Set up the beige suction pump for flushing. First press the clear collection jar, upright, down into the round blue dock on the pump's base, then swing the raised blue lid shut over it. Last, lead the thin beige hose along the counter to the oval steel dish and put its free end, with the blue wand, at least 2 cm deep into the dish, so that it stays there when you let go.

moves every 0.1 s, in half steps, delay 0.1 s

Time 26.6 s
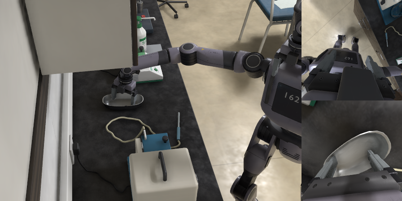C541 R469822611488599498587509452093e546757619 L619710511500600500420500560094e685682497

R502500500494542499500e500494502
R502500500496538499500
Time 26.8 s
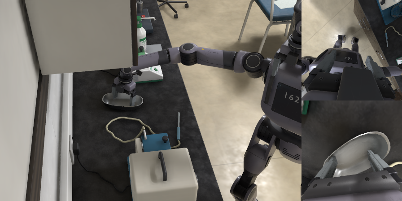C541 R469822611489599498576507435094e546757620 L619710511500600500420500560094e685682497

R500500498496536499500
R500502500496534501500
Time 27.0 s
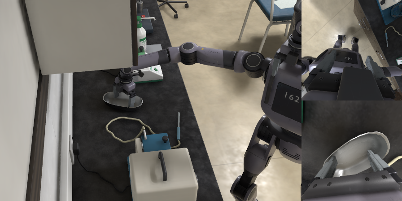C541 R469822611489599498569506428094e546757620 L619710511500600500420500560094e685682497

R500502500496530501500
R500498502498522498500
